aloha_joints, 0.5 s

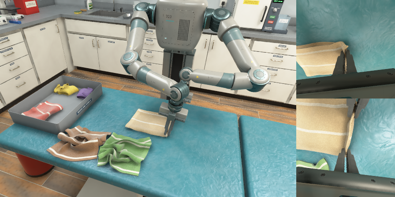R joints 64 -5 -79 62 58 -95 65, 628 92 23, -1 -12 -99, 1 99 -12, 7. L joints 58 35 -88 124 41 -84 89, 505 97 27, 31 -11 -95, 1 99 -11, 6. Torso joints 697. Base. Camera 1355 207 724, -79 -24 -56, -31 95 3
[1.005, 0.614, -1.532, 2.165, 0.712, -1.465, 1.555, 0.05, 1.123, -0.089, -1.374, 1.078, 1.019, -1.665, 1.131, 0.05, 0.697, 0.000, 0.000, 0.000]

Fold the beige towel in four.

[1.114, 0.487, -1.516, 2.190, 0.829, -1.670, 1.633, 0.03, 1.150, 0.045, -1.283, 1.299, 1.083, -1.720, 1.166, 0.03, 0.696, 0.000, 0.000, 0.000]
